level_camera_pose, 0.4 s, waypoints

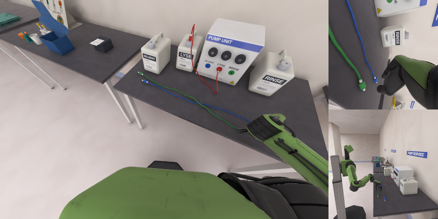R 498 472 178, 67 67 -31, 48 -7 88, 14, tips 15 27 125, 15 67 126, 7 44 74, -10 40 66. Base. Head 4 58. Camera 548, 0 85 53, 100 0 0
R625618294567567469548493588014t500500500i500500500m500500500r500500500 B500500500 E500500

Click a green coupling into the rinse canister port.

R625618290564569466556489582014i501500500
